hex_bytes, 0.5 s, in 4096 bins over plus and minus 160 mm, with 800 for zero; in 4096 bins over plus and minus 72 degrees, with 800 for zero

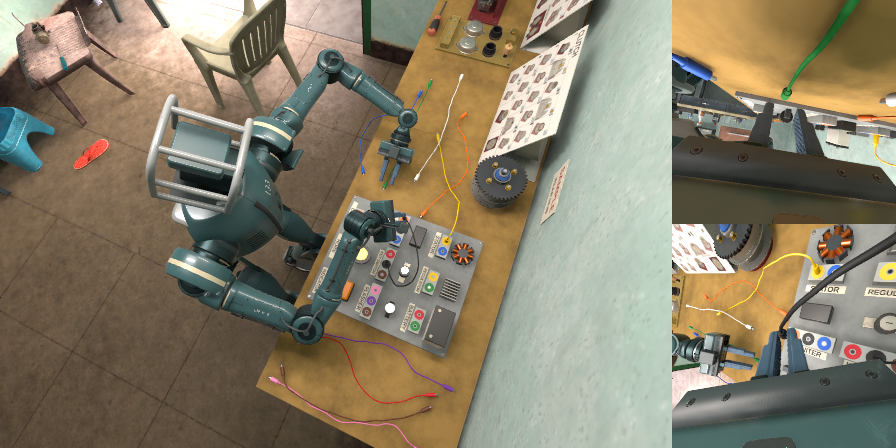R 94 1068 426, 57 74 35, 6 39 -92, 10. L 65 1194 621, -34 57 -75, 91 -1 -41, 27. Base. Camera 1231, -8 93 36, 100 9 0

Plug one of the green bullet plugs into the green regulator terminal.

5FD8C3AB07847895C3FF0800800800800800800C02800800800
